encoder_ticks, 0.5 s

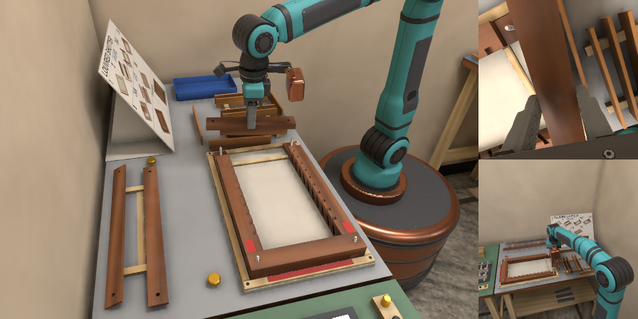R joints -18 1 104 0 75 -155, 630 187 117, 0 -1 -100, -11 -99 1, 39. Camera 793 966 607, -13 -77 -62, -99 16 2
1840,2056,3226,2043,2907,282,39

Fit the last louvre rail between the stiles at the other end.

1807,2060,3271,2044,2859,187,1
